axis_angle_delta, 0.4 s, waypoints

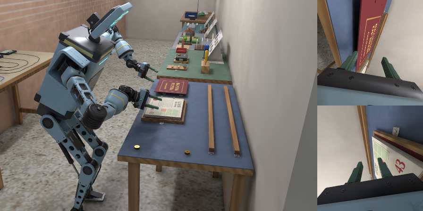R 522 -122 97, 92 24 -31, -29 -12 -95, 44. L 413 440 82, 90 -31 -32, 33 0 94, 70. Base. Camera 731 -1765 778, -12 92 -39, 99 14 4

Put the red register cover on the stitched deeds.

right position: 6.6 -15.1 -0.2; rotation: -0.55 0.83 -0.06 28.0
left position: 0.0 0.0 0.1
base: 0.0 0.0 0.0
